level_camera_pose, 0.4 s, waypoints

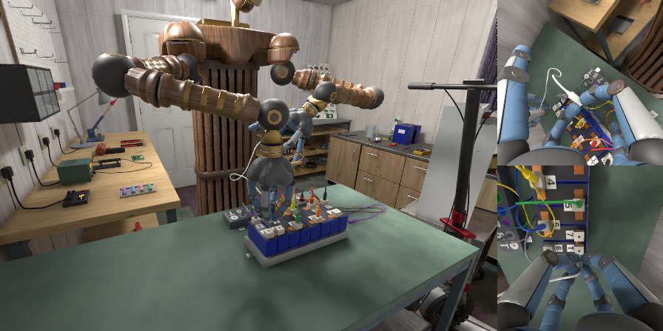R 63 361 614, 0 100 0, -32 0 -95, 7, tips 0 -15 178, 14 1 181, 0 11 178, -13 -1 178. L 96 237 874, -67 71 -21, -31 -1 95, 6, tips 0 13 162, 121 0 176, 0 -13 162, -116 0 177. Base. Camera 529, 0 33 94, 100 -1 0
R516590403500600500468500405007t500500500i500500500m500500500r500500500 L524559469433571479469499595006t500500500i500500500m500500500r500500500 B500500500

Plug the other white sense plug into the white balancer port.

R516595403501600500469500405000t498517489i485494492m497484490r521499487 L524559469433571479470499595000t500490493m500515489
